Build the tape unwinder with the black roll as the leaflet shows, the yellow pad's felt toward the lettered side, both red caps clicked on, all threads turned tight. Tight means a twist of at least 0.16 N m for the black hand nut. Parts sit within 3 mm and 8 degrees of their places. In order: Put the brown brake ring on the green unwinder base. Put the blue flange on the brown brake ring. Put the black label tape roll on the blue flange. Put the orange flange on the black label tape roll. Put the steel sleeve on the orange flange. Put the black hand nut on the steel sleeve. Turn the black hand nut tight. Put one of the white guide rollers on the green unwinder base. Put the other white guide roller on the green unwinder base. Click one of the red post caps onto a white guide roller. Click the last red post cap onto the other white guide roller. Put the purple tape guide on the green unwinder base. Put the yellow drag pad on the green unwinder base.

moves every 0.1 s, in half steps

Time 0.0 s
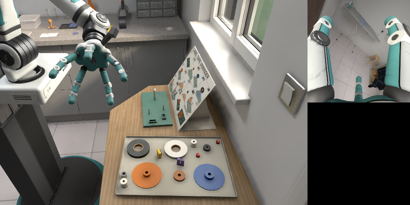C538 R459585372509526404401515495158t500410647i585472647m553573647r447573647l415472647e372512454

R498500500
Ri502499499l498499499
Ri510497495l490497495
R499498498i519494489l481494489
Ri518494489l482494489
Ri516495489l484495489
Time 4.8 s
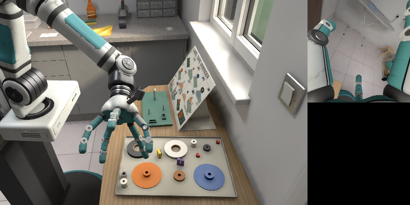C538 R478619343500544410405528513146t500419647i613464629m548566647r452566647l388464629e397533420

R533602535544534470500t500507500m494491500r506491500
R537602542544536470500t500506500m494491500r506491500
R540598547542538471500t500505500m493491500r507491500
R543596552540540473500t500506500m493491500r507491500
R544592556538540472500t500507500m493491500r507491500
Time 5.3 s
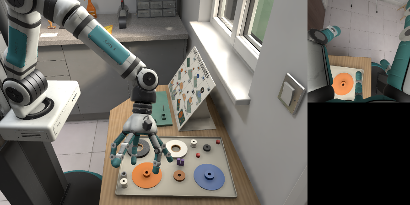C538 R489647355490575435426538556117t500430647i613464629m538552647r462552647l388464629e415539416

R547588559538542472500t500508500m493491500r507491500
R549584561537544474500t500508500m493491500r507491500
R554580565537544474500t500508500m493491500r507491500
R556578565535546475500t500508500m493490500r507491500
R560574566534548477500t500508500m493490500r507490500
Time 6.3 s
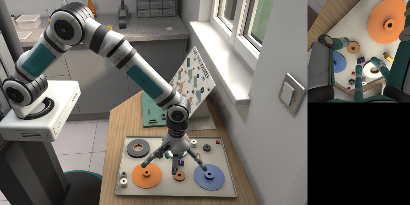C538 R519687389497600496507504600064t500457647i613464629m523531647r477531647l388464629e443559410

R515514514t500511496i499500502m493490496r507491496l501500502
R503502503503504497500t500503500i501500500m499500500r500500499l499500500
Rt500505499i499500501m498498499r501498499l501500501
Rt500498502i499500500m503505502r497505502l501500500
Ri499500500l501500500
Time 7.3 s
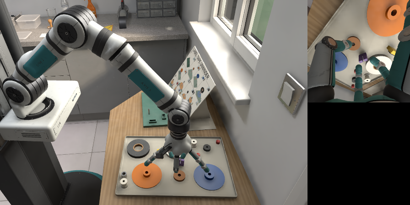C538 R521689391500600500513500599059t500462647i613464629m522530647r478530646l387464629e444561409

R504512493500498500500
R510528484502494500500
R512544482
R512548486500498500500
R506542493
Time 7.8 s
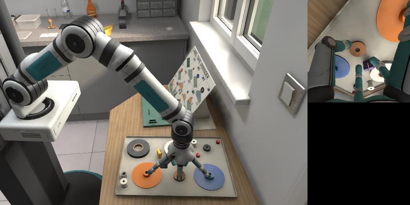C538 R524698388499600500510500599059t500462647i613464629m522530647r478530646l387464629e449567407

R501530496
R498514500
hold
R498498500
hold
hold
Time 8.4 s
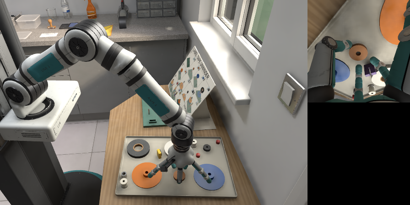C538 R524701388500600500510500599059t500462647i613464629m522530647r478530646l387464629e451570406

R498504500
R498508500
R498510500
R498510500
R498510500500498500500
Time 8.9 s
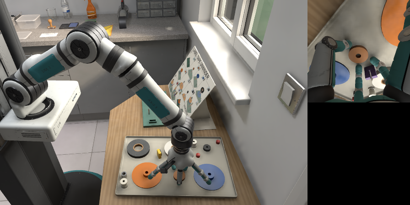C538 R524704388500600500510500599059t500462647i613464629m522530647r478530646l387464629e452571406

R498510500
R498510500
R498498500
hold
hold
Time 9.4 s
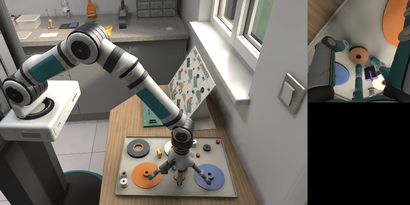C538 R524705388500600500509500600059t500462647i613464629m522530647r478530646l387464629e452572406

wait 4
R498500500m501500500
hold
hold
Rt500504500m498497500r502498500
Rt500505500m497496500r502496500
Rt500505500
Rt500505500m497496500r502496500
Rt500505500m497496500r503497500
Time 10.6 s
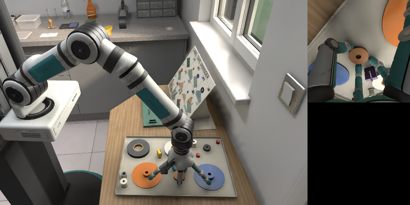C538 R524705388500600500509500600048t500469647i613464629m519526647r480526646l387464629e452572406

Rt500505500m497496500r503497500
Rt500505500m497496500r503497500
Rt500502500m499499500r500499500
Rt500506497i498500502m497496498r503496498l502500502
Rt500510495i496501504m495492496r505493496l504501504
Rt500513494i494502505m493490495r507491496l506502505
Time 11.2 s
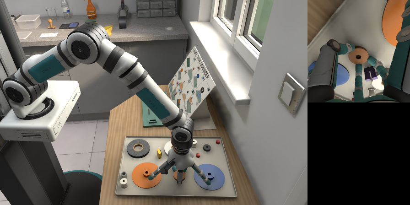C538 R524705388500600500509500600042t500472646i611464631m517524647r482524646l389464631e452572406

Rt500512495i494502505r506492496l506502505
R498486500i494502505m494491496l506502505
R498464500i494502505l506502505
R499436506t500511495i494502504l506502504
R496412517500496500500i494502504l506502504
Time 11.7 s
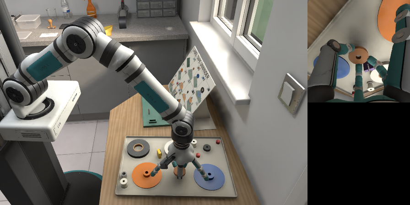C538 R524695389500600500509500600042t500472646i601467638m517524646r483524646l399467638e450567407

R491400537500488500500i494502504l506502504
R485404562500480500500i493502504m493492496l507502504
R481420586500476500500
R479440604500470500500i494502503l506502503
R479460614500466500500i495502503l505502503
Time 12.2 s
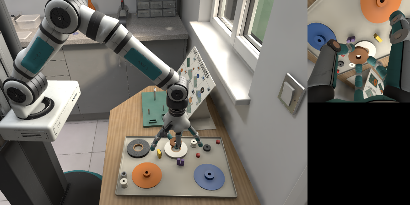C538 R520676407501600499491501600042t500472646i594469643m517524646r482524646l406469643e438553417

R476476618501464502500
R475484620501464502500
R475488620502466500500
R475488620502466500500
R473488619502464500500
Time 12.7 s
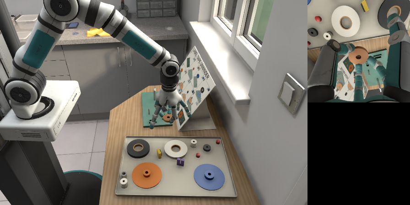C538 R513671442500600499456500590042t500472646i590471645m517524646r482524646l410471645e432548430

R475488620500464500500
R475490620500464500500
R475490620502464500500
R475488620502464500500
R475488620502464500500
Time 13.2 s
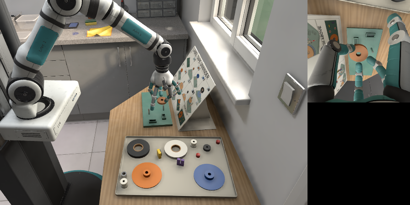C538 R507669475500600499429501571031t500478644i590471645m514520645r485521644l410471645e429548442

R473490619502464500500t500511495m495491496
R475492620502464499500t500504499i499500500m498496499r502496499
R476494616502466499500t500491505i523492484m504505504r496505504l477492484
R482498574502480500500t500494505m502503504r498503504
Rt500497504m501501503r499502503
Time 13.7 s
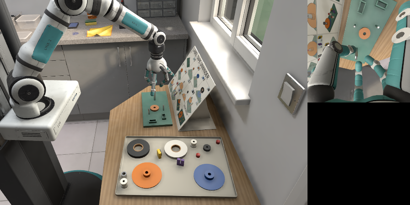C538 R502668501500600499413501550030t500478645i606465635m513519646r486520646l394466635e428552454

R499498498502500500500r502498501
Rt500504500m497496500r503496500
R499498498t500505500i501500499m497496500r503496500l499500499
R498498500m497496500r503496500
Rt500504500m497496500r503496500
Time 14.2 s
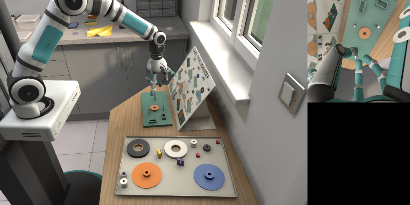C538 R502668501500600500413500550019t500483646i612464630m510514647r489515647l388464630e428552454

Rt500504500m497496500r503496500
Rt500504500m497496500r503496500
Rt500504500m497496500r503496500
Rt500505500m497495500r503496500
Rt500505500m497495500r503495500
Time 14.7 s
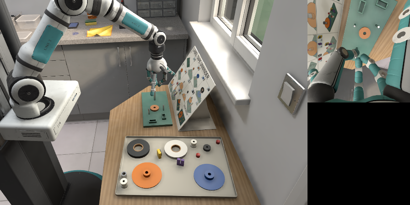C538 R502668501500600500413500550006t500490647i611464631m507509647r492510647l389464631e428552454

Rt500505500m496494501r504495499
R499494498500504500500t500496500m500501500r500501499
R499480498500514500500t500491500m504507499r497505499
R497466497500526500500t500488500m506511499r495508499
R494452492500540500500t500488500m508514500r494510500l498499498
